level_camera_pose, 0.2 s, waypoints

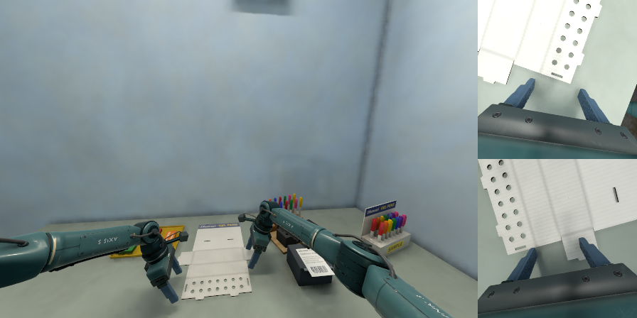R 44 499 543, -34 94 -1, -4 0 100, 82. L -204 497 427, 33 94 8, 23 1 -97, 84. Base. Head -13 11. Camera 533, 0 20 98, 100 0 0
R511625386466594499496500600082 L449624357533594508523501403084 B500500500 E500500

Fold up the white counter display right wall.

B517473513
